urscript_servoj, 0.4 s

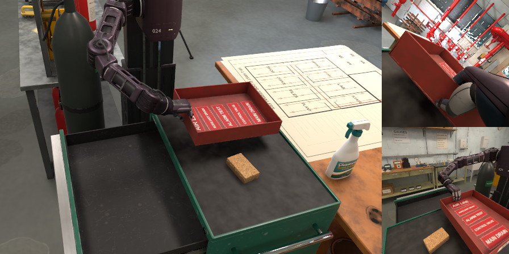R joints 77 31 -92 62 -35 65 90, 535 -39 1054, -7 36 -93, -17 92 36, 0, tips 14 30 104, 17 43 104, 4 40 104, -10 38 102, -23 40 92. Torso joints 798. Camera 1517 -443 1876, -71 31 -63, 34 94 8
servoj([1.3502, 0.5426, -1.6139, 1.0823, -0.6044, 1.1357, 1.5632])
rq_move(255)
set_thumb([0.014, 0.030, 0.104])
set_index([0.017, 0.043, 0.104])
set_middle([0.004, 0.040, 0.104])
set_ring([-0.010, 0.038, 0.102])
set_little([-0.023, 0.040, 0.092])
set_torso([0.798])

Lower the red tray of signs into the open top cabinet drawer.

servoj([1.3041, 0.7893, -1.5934, 1.3598, -0.5875, 0.8480, 1.6692])
set_thumb([0.018, 0.069, 0.079])
set_index([0.016, 0.026, 0.095])
set_middle([0.004, 0.031, 0.098])
set_ring([-0.009, 0.035, 0.100])
set_little([-0.023, 0.039, 0.091])
